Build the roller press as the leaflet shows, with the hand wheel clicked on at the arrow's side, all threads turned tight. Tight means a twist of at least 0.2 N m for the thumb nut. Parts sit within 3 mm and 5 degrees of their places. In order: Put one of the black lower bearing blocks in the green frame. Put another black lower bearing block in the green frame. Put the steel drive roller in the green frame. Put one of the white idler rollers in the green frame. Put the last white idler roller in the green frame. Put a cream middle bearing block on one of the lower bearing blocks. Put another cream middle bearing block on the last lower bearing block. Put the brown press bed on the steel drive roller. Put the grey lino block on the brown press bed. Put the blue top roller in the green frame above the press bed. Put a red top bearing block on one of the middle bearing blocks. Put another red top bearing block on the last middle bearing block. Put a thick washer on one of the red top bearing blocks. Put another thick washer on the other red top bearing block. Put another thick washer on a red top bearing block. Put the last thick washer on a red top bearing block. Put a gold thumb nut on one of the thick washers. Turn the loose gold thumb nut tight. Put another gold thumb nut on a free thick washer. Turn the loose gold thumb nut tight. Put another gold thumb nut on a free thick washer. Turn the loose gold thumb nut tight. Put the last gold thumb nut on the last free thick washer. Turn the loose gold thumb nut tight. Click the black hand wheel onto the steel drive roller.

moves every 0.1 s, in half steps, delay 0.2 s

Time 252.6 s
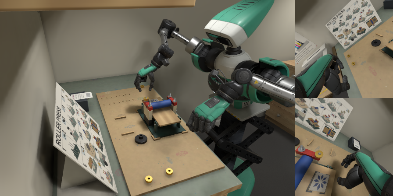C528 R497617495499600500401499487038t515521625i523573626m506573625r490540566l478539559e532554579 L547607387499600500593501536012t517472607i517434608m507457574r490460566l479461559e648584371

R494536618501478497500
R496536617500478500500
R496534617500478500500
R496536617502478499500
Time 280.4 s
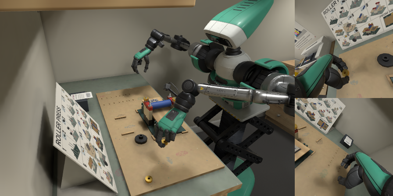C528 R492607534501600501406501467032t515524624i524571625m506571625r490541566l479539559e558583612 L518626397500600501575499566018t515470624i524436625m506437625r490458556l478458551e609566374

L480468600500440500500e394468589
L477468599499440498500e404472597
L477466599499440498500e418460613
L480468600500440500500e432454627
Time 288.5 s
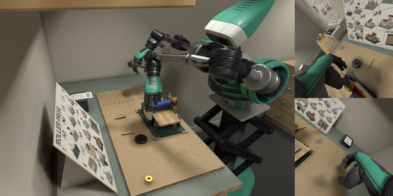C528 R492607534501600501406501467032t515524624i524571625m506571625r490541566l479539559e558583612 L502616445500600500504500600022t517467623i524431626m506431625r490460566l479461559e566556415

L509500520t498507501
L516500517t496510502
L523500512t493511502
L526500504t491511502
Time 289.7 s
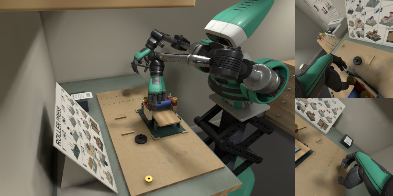C528 R492607534501600501406501467032t515524624i524571625m506571625r490541566l479539559e558583612 L506617446500600500505500600038t506484624i524431626m506431625r490460566l479461559e567556413

L476500506t511493500
L480502515t511498501
L488502523t511504502
L498502525t509508502
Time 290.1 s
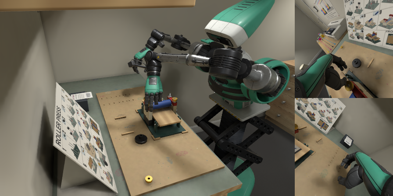C528 R493607534500600501406501467032t515524624i524571625m506571625r490541566l479539559e558583612 L503616445500600500504500600022t507468622i524431626m506431625r490460566l479461559e566556415

L507502525t506511502
L517502519t501513502
L523502514t497514502
L526500504t494513502
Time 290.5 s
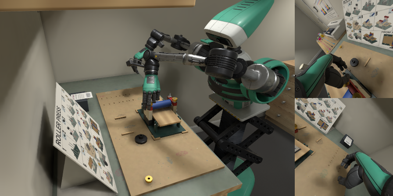C528 R492607534501600501406501467032t515524624i524571625m506571625r490541566l479539559e558583612 L501616448500600500504500600019t520465622i524431626m506431625r490460566l479461559e565557418

L526500495t493510502
L522500484t488504501
L515500479t490498500
L504500474t489493499
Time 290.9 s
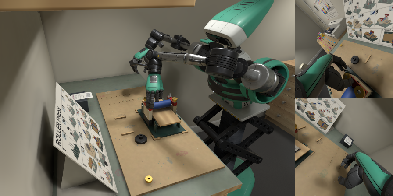C528 R492607534501600501406501467032t515524624i524571625m506571625r490541566l479539559e558583612 L505617450500600500504500600038t524484625i524431626m506431625r490460566l479461559e566556416

L495500474t493489499e507494491
L486500478t497486499
L479498485t502485499
L476498495t507485499
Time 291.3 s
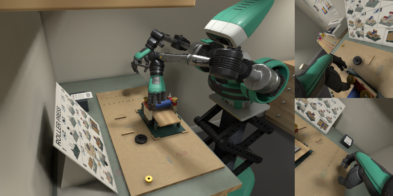C528 R492607534500600501406501467032t515524624i524571625m506571625r490541566l479539559e558583612 L507617447500600500505500600042t511488625i524431626m506431625r490460566l479461559e567556413

L476500504t512488499
L478502514t513494500
L485502521t512501501
L498502525t509506502
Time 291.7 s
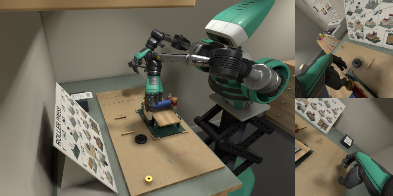C528 R493607534500600501406501467032t515524624i524571625m506571625r490541566l479539559e558583612 L503616445500600500505500600023t507468622i524431626m506431625r490460566l479461559e567556415

L508502523t506509502
L517502519t502512503
L523502512t497513503
L526500504t494515503
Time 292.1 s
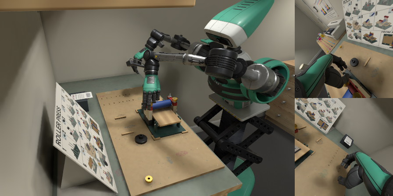C528 R492607534501600501406501467032t515524624i524571625m506571625r490541566l479539559e558583612 L501617448500600500504500600019t522465622i524431626m506431625r490460566l479461559e565557418

L524502501t489513502
L514502513t486510501
L501500528t485503500
L495498524t489498499
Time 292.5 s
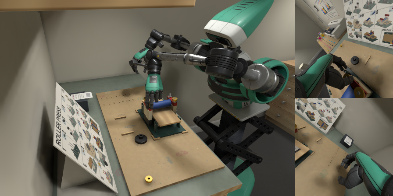C528 R492607534501600501406501467032t515524624i524571625m506571625r490541566l479539559e558583612 L504617450500600500504500600034t527480625i524431626m506431625r490460566l479461559e565556417

Lt498495500
Lt502494500
Lt503495500
hold
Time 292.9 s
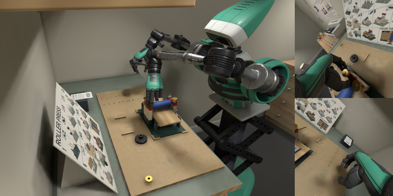C528 R492607534500600501406501467032t515524624i524571625m506571625r490541566l479539559e558583612 L504617454500600500504500600036t512482625i524431626m506431625r490460566l479461559e564557420

hold
Lt501493500i500506500m500506500
L500500500t501489500m500510500
Lt500494500i500506500m500505500
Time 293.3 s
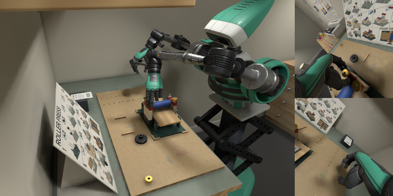C528 R492607534501600501406501467032t515524624i524571625m506571625r490541566l479539559e558583612 L504617454500600500504500600030t515476625i524431626m506431625r490460566l479461559e564557420

Lt500500499i500506500m500502500
Lt501492497i499504498m500504498
Lt502478493i498510497m499510496r500500498l500499498
L501500502t503473491i498511496m499512495r500500497l500500497
Lt503475491l501500497
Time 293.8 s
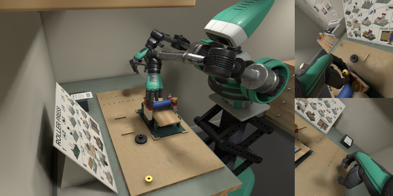C528 R492607534501600501406501467032t515524624i524571625m506571625r490541566l479539559e558583612 L504617454500600500504500600019t515471624i524437626m506437625r490460566l479461559e564557420

Li498512496r500500497l501500498
Lr500500497l501499498
Lt503477492l500500498
Li498513496r500500497l500500498
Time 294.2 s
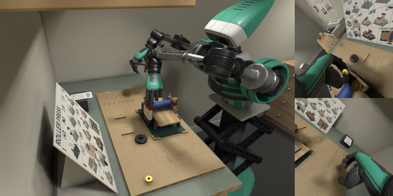C528 R492607534501600501406501467032t515524624i524571625m506571625r490541566l479539559e558583612 L504617454500600500504500600016t515469624i524436626m506437625r490460563l479461556e564557420

hold
L502500499500512500500r500499497l500499498e507490495
L502500499500536500500
L502500499500554500500
L502498499500560500500t502474490i498514495m500512495r500499498l500499498
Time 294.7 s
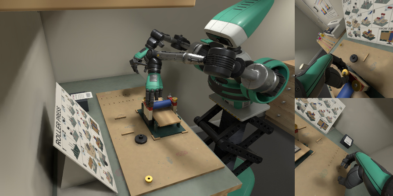C528 R492607534501600501406501467032t515524624i524571625m506571625r490541566l479539559e558583612 L504617454500600500507500600016t515469624i524437626m506438625r490460559l479460553e565556420

L500500500500562500500t500477491i498513495m500510495
L500500500500564500500r500499499e528492453
L500500500500564500500r499498499
L499500498500562500500
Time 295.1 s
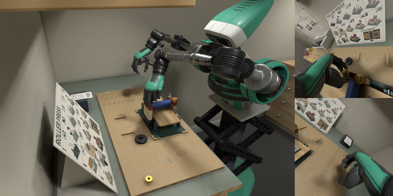C528 R492607534500600501406501467032t515524624i524571625m506571625r490541566l479539559e558583612 L505617454500600500546500589015t518468624i524437625m505439625r490459557l478459551e569554411

L499500498500562500500
L499500498500564500500t497476491m501510496e535508448
L500500500501564502500t497473489i497515495m501511495
L500498500501564502500t497470487i497516494m501512494
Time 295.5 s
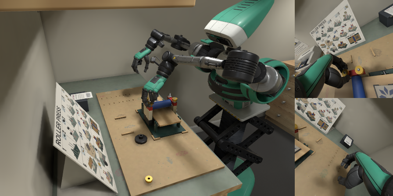C528 R492607534501600501406501467032t515524624i524571625m506571625r490541566l479539559e558583612 L505617454500600499580500560015t519468624i524437625m505439624r490457556l478459551e575555401

L500500500502556499500t496469486i497517494m500513494
L498500501502540499500
L499498503500528500500t494469486e513504486
L499498503500522500500
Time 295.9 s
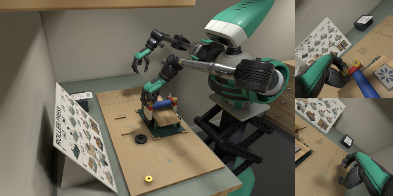C528 R492607534501600501406501467032t515524624i524571625m506571625r490541566l479539559e558583612 L505617453500600500598500520014t521468624i524437625m506440624r490457556l478459551e582558392

L499500503500522500500t492469486m501511495
L499500503500522500500
L501500502500522500500t490469486
L501500502500500500500
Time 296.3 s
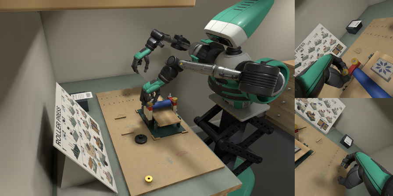C528 R492607534501600501406501467032t515524624i524571625m506571625r490541566l479539559e558583612 L505617453500600500600500505014t522468624i524437625m505441624r490457556l478459551e584560389

hold
L499500503t489469486
hold
hold
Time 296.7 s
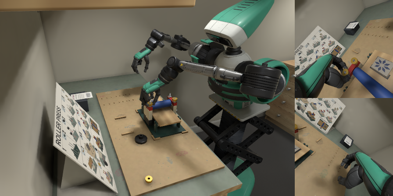C528 R492607534501600501406501467032t515524624i524571625m506571625r490541566l479539559e558583612 L505617453500600500600500499014t521468624i524436625m506440624r490457556l478459551e585560388

Lt491470487m500510495
Lt495486496i499508498m500505498
Lt501500500i500499500m500500501
Lt500501500m500499500
L501500502t499501500i500498500m500498500
Lt498501500i500498500m500497500
Lt498502500i500497500m501496500
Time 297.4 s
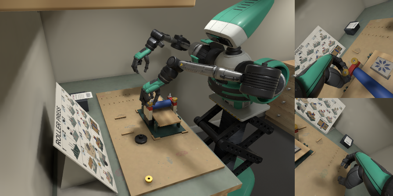C528 R492607534501600501406501467032t515524624i524571625m506571625r490541566l479539559e558583612 L504617453500600499600500499018t522470625i524435626m505440625r490457556l478459551e585560388

Lt496507500i500494500m501491500r500501502l501502502
Lt495507500i500497500m501491500r500502506l500502505
Lt496504500i500498500r500501504
Lm500498501r500501503
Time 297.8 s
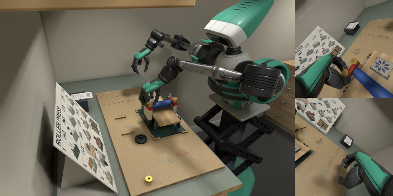C528 R492607534501600501406501467032t515524624i524571625m506571625r490541566l479539559e558583612 L504617453500600500600500499028t519475625i524430626m506433625r490458557l479460552e585560388

Lm500501500r501502504l501500502
Lt499500500
Lr500501503l501500502
Lr500500502
